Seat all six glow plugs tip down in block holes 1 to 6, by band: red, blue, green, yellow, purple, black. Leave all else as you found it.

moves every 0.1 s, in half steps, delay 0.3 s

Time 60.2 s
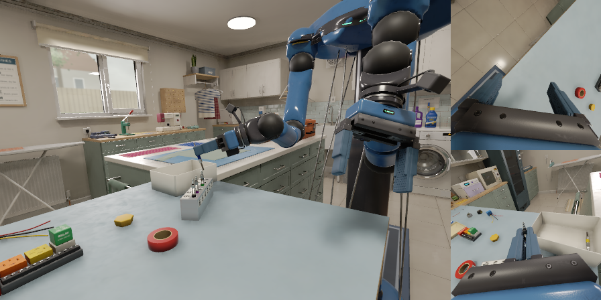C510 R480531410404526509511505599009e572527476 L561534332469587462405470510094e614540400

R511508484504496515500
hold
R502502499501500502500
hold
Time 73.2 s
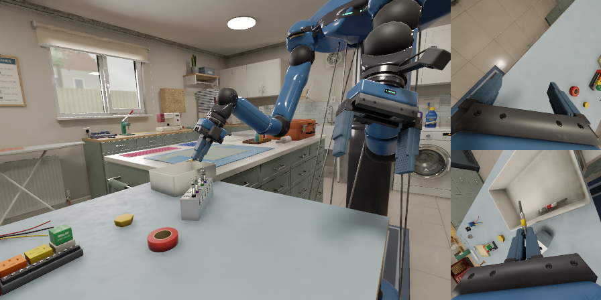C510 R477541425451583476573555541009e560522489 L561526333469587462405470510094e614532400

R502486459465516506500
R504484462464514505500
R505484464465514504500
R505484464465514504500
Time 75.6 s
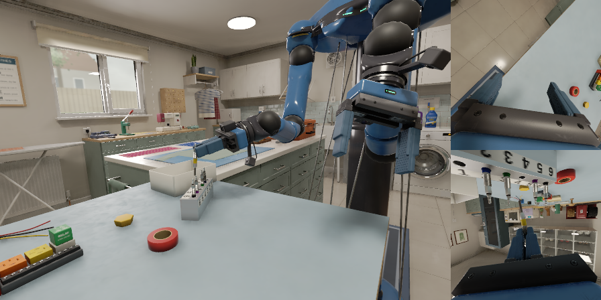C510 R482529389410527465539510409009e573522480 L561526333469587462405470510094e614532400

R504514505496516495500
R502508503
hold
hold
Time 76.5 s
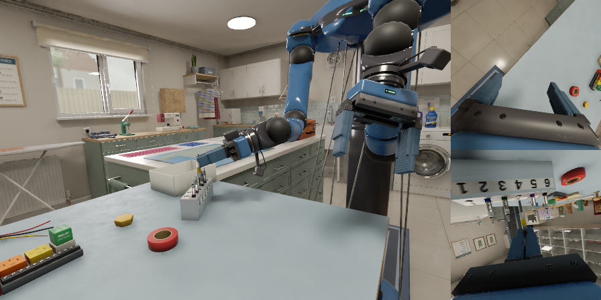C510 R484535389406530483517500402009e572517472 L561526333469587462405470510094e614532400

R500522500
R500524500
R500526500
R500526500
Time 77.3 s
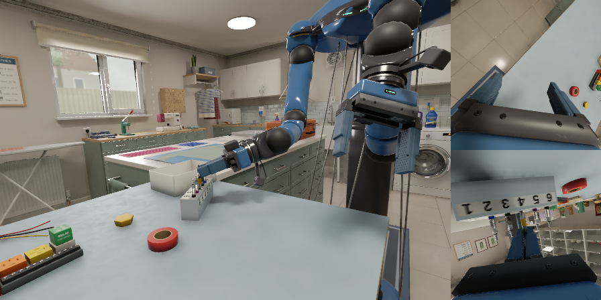C510 R484543389406531484517498401009e572516471 L561526333469587462405470510094e614532400

R500514500
R500510500
hold
hold
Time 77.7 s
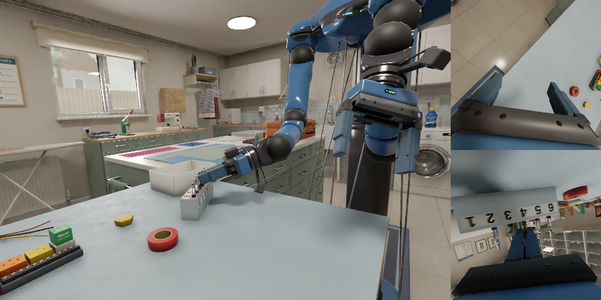C510 R484547389406531484517498401009e572516470 L561526332469587462405470510094e614532400

R500504500500500500510
R500504500500500500507
hold
hold
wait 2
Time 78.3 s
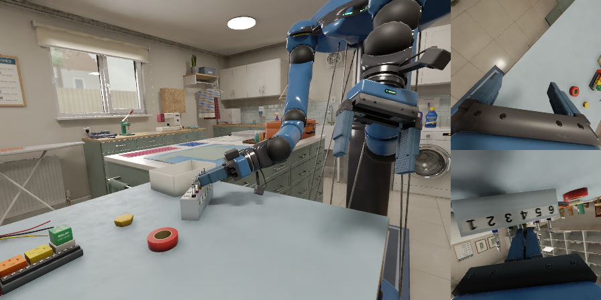C510 R484548389406530483517498401009e572516470 L561526333469587462405470510094e614532400

hold
hold
R502492499
R500480500
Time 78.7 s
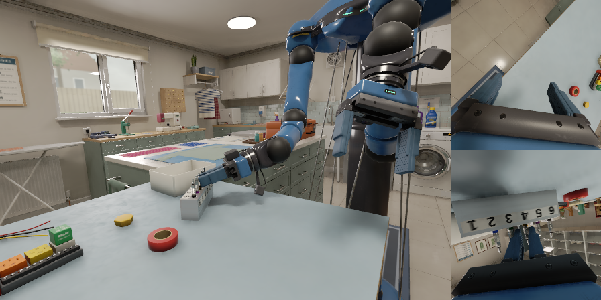C510 R484548390406531483517498401016e572516470 L561526333469587462405470510094e614532400

R500460503498504497500
R498442507494510495500
R497440512490518493500
R496448521486526488500
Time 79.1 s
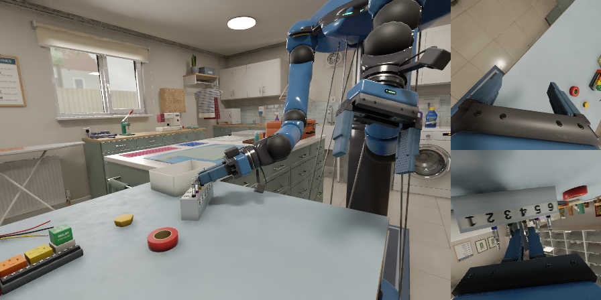C510 R484546389406531483517498401016e572516471 L561526332469587462405470510094e614532400

R494462522482530486500
R494476522482530486493
R495492524482530486500
R495500524482530486484
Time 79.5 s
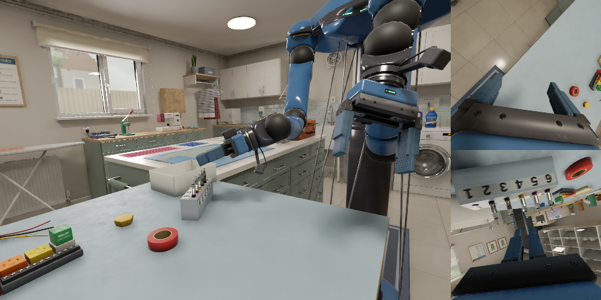C510 R483533392407536493504490401016e571515469 L561526333468587462405470510094e614532400

R497502522482530486500
R497502522482530486500
R497502522482530486500
R495502524484530485500
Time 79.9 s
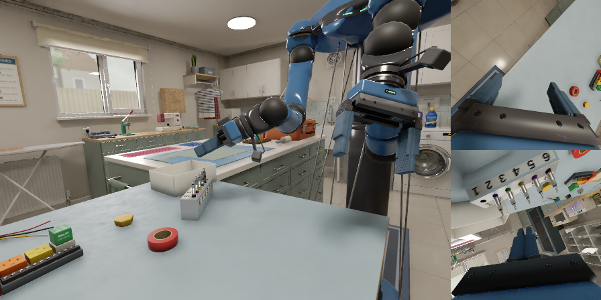C510 R482530397411546508479477405000e568510465 L561526332469587462405470510094e614532400

R494504522484530485500
R496502521482530486500
R497502522482530486500
R497502522482528486500
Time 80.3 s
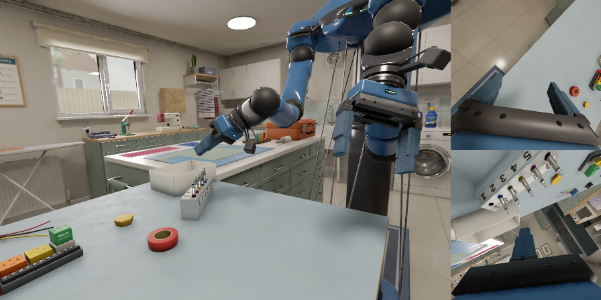C510 R481530403420557520456468416000e565505462 L561526332469587462405470510094e614532400

R497504522482528486500
R495502524482530486500
R497502522484530485500
R497502522484530485500
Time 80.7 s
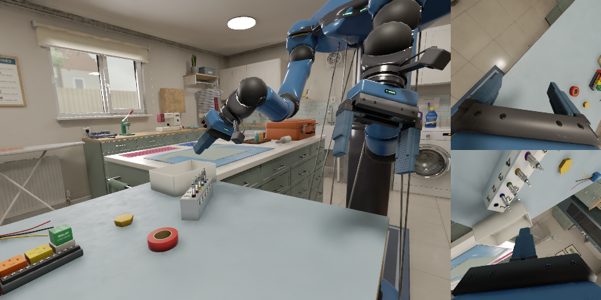C510 R480530407432568528435463433000e560500460 L561526332469587462405470510094e614532400

R497504522482530486500
R496502521482530486500
R497502522482528486500
R495502524482528486500
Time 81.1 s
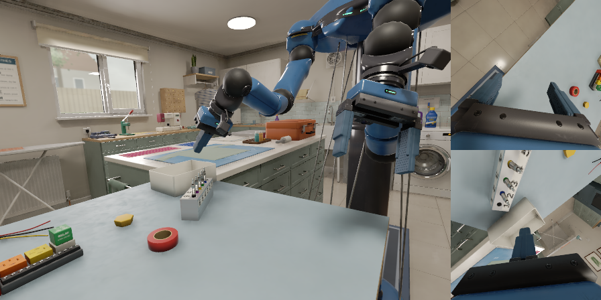C510 R480530412448579532418464455000e554496459 L561526333469587462405470510094e614532400

R497502522482530486500
R496502521482530486500
R496502521484530485500
R497502522484530485500
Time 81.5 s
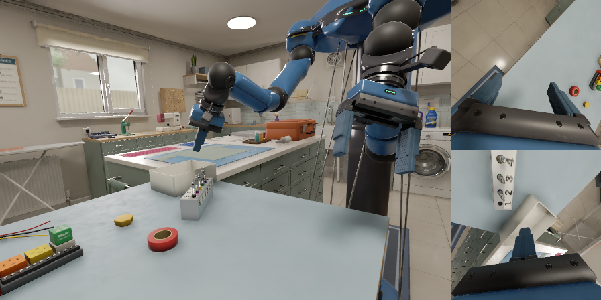C510 R479531417463588531407468480000e549494462 L561526332468587462405470510094e614532400

R497502522482530486500
R497504522482528486500
R497508522482528486500
R496512521482530486500
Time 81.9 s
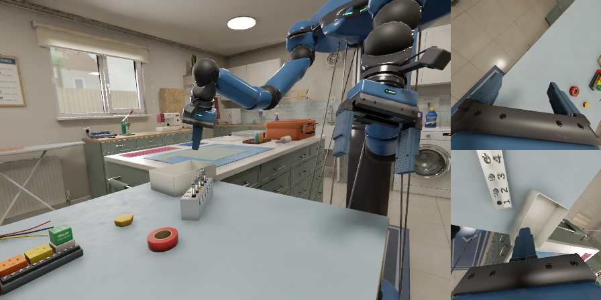C510 R478530422480595525403478505000e543492465 L561526332469587462405470510094e614532400

R496522521482530486500
R497534522482530486500
R497546522482530486500
R496552521482528486500
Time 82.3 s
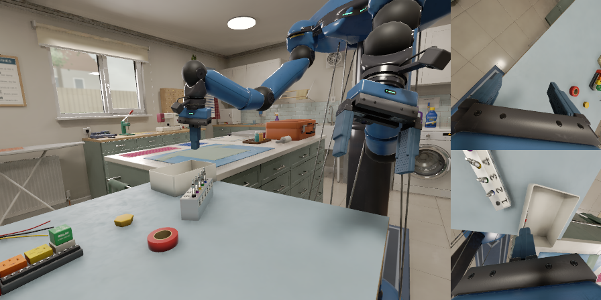C510 R477532427495599514405490529000e538493470 L561526333468587462405470510094e614532400

R497550522482528486500
R496538521482528486500
R496526515487522490500
R499516508492512493500
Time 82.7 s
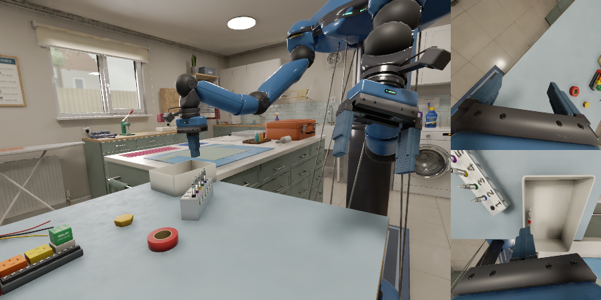C510 R476541431507600501414506550000e536497478 L561526333469587462405470510094e614532400

R500508503496506498500
hold
hold
hold
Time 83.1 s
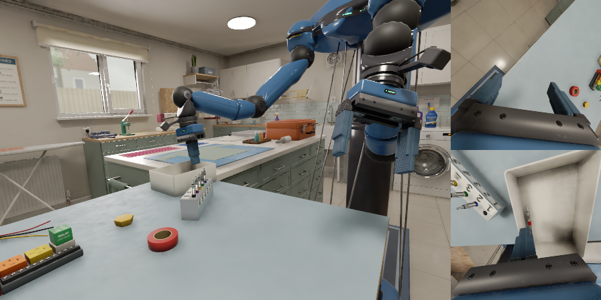C510 R476547435514598489424518562000e534500484 L561526333469587462405470510094e614532400

R500512500
R502522499
R503540498500498500500
R505554496
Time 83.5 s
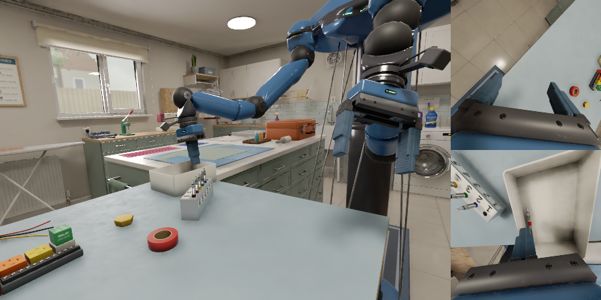C510 R475547435514598488425518563000e535500484 L561526332469587462405470510094e614532400

R505556496500498500500
R503546498
R500532497
R502522499
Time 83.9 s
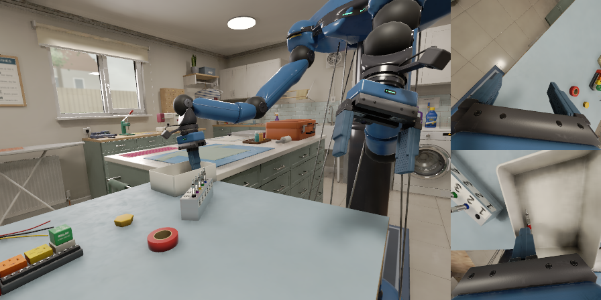C510 R476555434514598488424518562000e535501484 L561526333469587462405470510094e614532400

R502518499
R502516499
R497510500
R494510505
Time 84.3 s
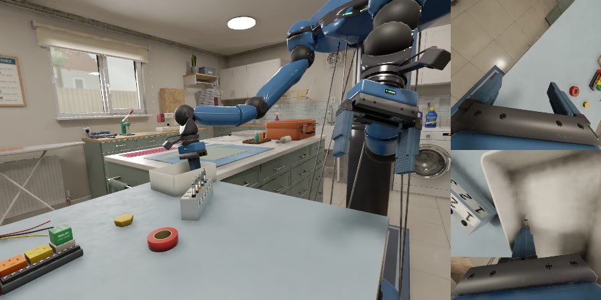C510 R477562434514598489424518562000e535501484 L561526333469587462405470510094e614532400

R487510510
R482510513
R479512516
R478510517
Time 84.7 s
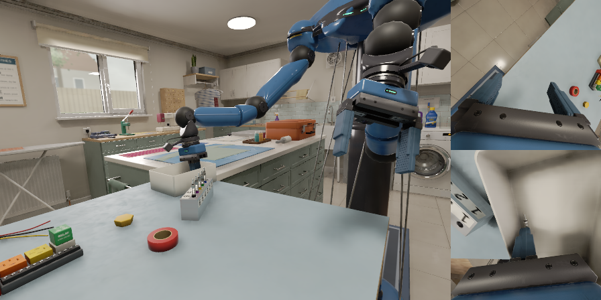C510 R476564434514598488424518562000e535500484 L561526333468587462405470510094e614532400

R486500511
R497490502
R506490495
R511498492
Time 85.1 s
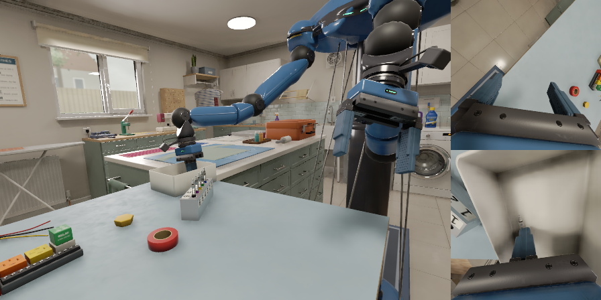C510 R472564437514598488424518562000e532497484 L561526333468587462405470510094e614532400

R510508493
R503514498500498500500
R497514502
R492510503
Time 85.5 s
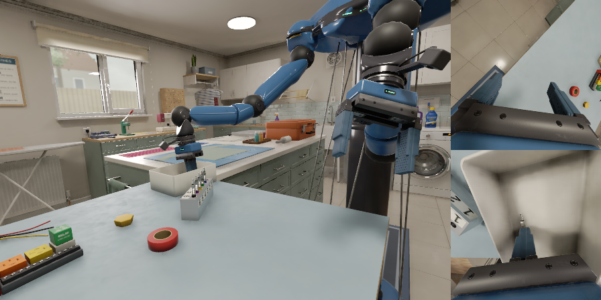C510 R473563437514598489424518562000e533499485 L561526332469587462405470510094e614532400

R489510506
R489508508
R494498505
R497486500501500502512
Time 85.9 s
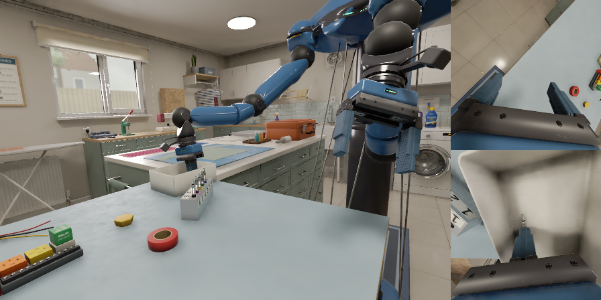C510 R473564437514598489423518561000e532498484 L561526333468587462405470510094e614532400

R496468491506500508500 L500502500
R494460485512500516525
R493472480514500519500
R493492480515500516500
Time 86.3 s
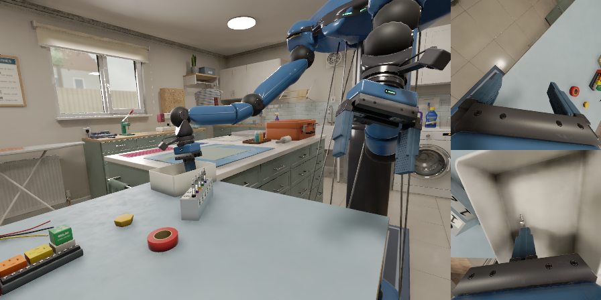C510 R471562438514598489423518561000e532498485 L561526332469587462405470510094e614532400

R495500486510500510500
hold
hold
hold
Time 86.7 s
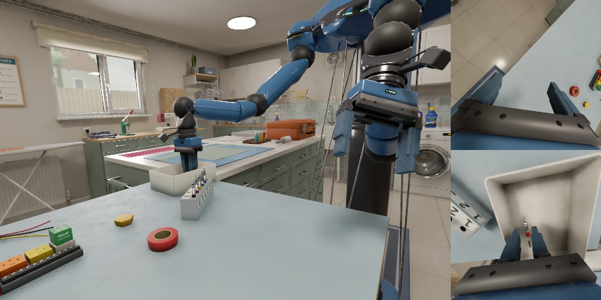C510 R470556434502600499422502562025e535498480 L561526333468587462405470510094e614532400

hold
R500502500
R500516500500500500492
R498540501
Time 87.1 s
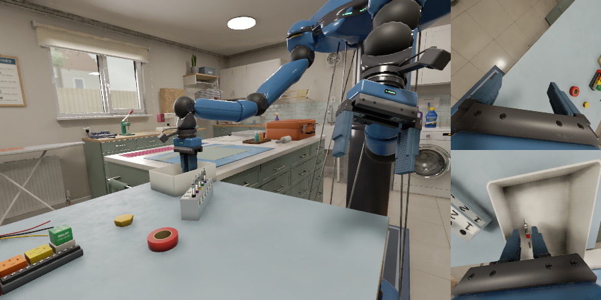C510 R470556434500600500422500562025e535497479 L561526333469587462405470510094e614532400

R498550501
R497544500498502501500
R497530500
hold
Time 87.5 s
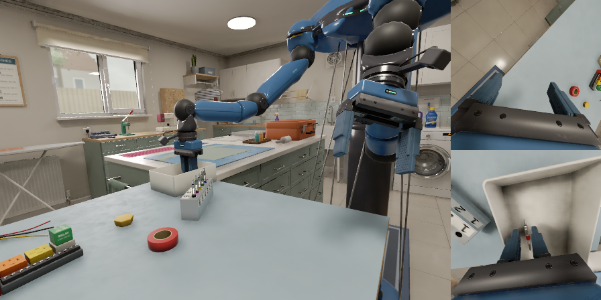C510 R470560434500600500422500562025e535497479 L561526332468587462405470510094e614532400

hold
R500504500500498500483
hold
R500504500500500500500
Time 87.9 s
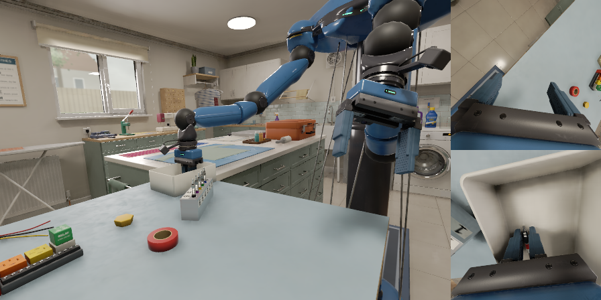C510 R469566434500600500422500563017e534496479 L561526333468587462405470510094e614532400

hold
hold
hold
R500496500
R500486500
